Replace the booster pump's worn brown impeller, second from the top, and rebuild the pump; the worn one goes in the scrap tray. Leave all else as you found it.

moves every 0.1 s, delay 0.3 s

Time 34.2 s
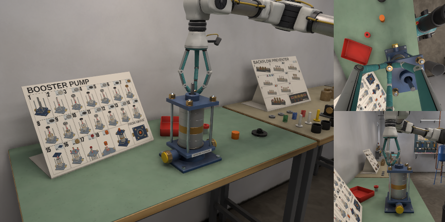C518 R526559483500600500493500400014t500487699i511507699m488507699e613494513

R500498498500427500500
R500498498500427500500e500508501
R500498498500427501500
R501498498500433501500t500512495i485490493m517492493
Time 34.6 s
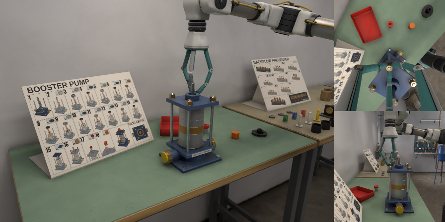C518 R526559483500600500570500429013t500487699i511507699m489507699e612498513

R500498498500463500500t500504499i495497498m506497498
R500498498501499500500t500499500i501500500m499500500e499499499
R500498498501535500500t500499500i501501500m499501500e501492499
R500499499500556500500t500498500i501501500m498501500
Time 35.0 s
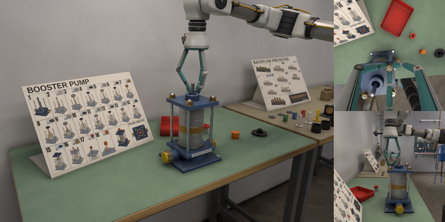C518 R526559483500600499600500502014t500487699i512507699m489507699e612501514

R500499499500567500500t500498500i501501500m498501500
R500500499500570500500t500497500i502502500m497501500e501492499
R500499498500571500500
R500499498500571500500t500498500m498501500
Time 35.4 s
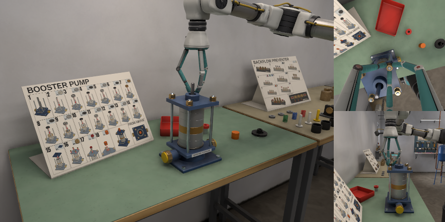C518 R526559483500600500594500466020t500484699i515508699m487508699e612499513

R500499498500572500500
R500500499500572500500t500499500i501500500e501489499
R500499499500572500500m499500500
R500499499500571500500
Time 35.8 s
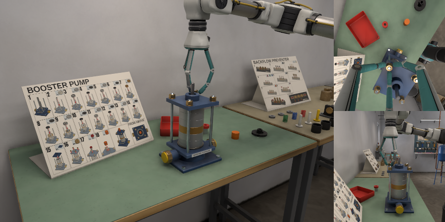C518 R526559483500600500539500408025t500481699i516510699m484509699e613497513

R500498498500571500500e500490497
R500499499500571500500
R500499498500571500500e500487496
R500500498499572500500
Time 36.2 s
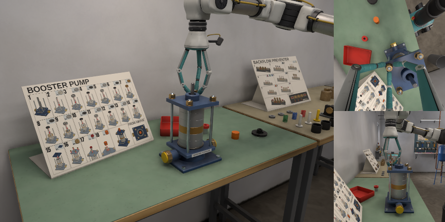C518 R526559483500600500458500409026t500481699i517510699m483510699e613493513

R500499499500572500500e501484495
R500499499500572500500
R500499499500571500500
R500499498500571500500e501485494
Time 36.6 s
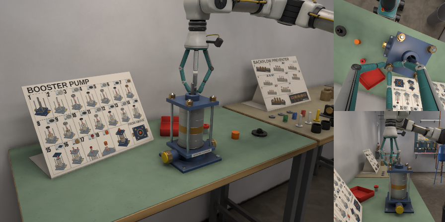C518 R526559483500600500405500470026t500481699i517510699m483510699e614489511

R500499498500571500500
R500498499500571500500e501482492
R500499498500572500500
R500499499500572500500e501482491
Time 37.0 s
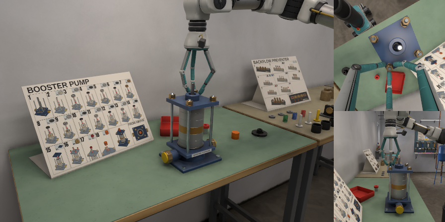C518 R526559483500600500414500550026t500481699i517510699m483510699e614484510

R500499499500572500500
R500499498500569500500t500502500i498499500m502499500
R500499498500557500500t500504500i496498500m504498500e500485490
R500499499500541500500m504498500
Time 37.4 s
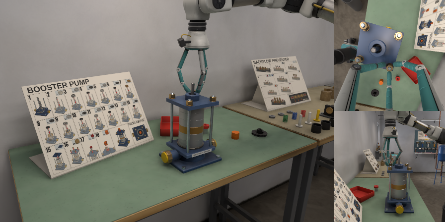C518 R526559483500600500479500598026t500481699i517510699m483510699e615478507

R499499499501524500500t500504500i496498500m504498500
Rt500501500i498499499m502499499
R500499498t500507497i489494496m510494496
Rt500514495i482489492m518489492
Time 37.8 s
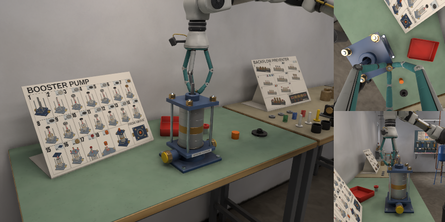C518 R526559483500600499541500591019t500484699i514508699m486508699e615472504

Rt500517494i478488491m521488491
hold
Rt500515495
Ri479488491m520488491
hold
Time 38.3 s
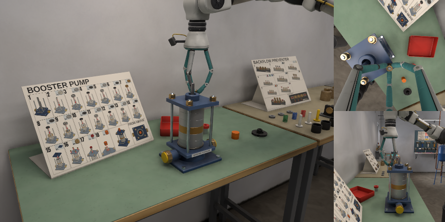C518 R526559483500600500546500589014t500487698i512507699m489507699e615471503

R500498498
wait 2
R500498498500484500500
R500498498500468500500
R500498498500449500500e500517511
R500497498500438500500
R500498498500431500500e498519510
R500498498500428500500
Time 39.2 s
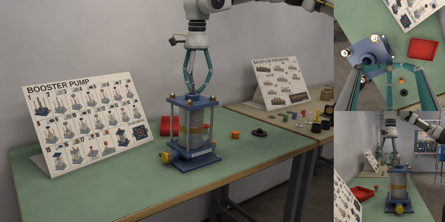C518 R526559483500600500533500594014t500487698i511507699m488507699e615473504

R500497498500427500500e499519509
R500498498500427500500
R500498499500427500500i481486491m522489491e498518507
R500498499500427500500
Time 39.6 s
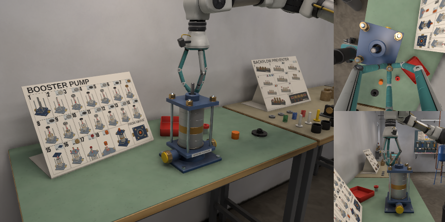C518 R526559483500600500459500591014t500487698i511507699m488506699e615478507

R500498498500427500500e498516505
R500498498500427500500
R500498498500427500500e497513503
R500498498500427500500
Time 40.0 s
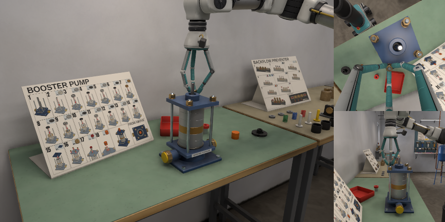C518 R526559483500600500404500530014t500487698i511507699m488506699e614485510

R500498498500427500500
R500498498500427500500m522490491e497513502
R500498498501427500500
R500497498501427500500
